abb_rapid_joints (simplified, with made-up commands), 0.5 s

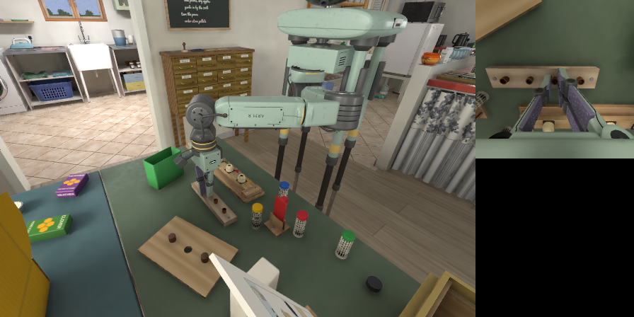R joints -49 100 89 94 80 91 -34, 764 19 36, 0 1 -100, -19 -98 -1, 10. Torso joints 593. Camera 1077 440 472, -61 -58 -53, -70 72 1
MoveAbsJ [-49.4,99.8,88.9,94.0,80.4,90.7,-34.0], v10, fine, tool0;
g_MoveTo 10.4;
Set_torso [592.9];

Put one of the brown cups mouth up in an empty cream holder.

MoveAbsJ [-50.4,101.7,86.8,96.0,78.3,92.2,-35.3], v60, fine, tool0;
g_MoveTo 6.9;
